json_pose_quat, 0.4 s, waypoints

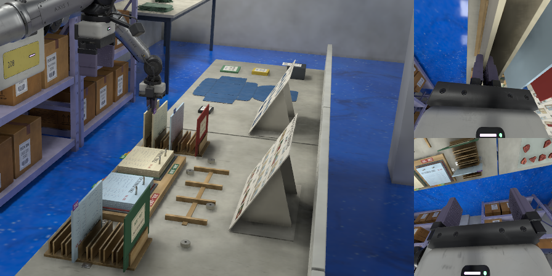R 420 -280 540, 0 0 -100, 0 -100 0, 94. L 271 700 149, 0 0 -100, 100 1 0, 6. Base. Camera 920 -1575 862, -17 93 -33, 98 20 6
{"right": {"position": [0.420, -0.280, 0.540], "rotation": [0.000, -1.000, 0.000, 0.000], "gripper": 0.094}, "left": {"position": [0.271, 0.700, 0.149], "rotation": [0.001, -0.703, -0.711, -0.001], "gripper": 0.006}, "base": [0.000, 0.000, 0.000]}

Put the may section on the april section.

{"left": {"position": [0.271, 0.681, 0.204], "rotation": [0.000, -0.703, -0.711, -0.001], "gripper": 0.000}}
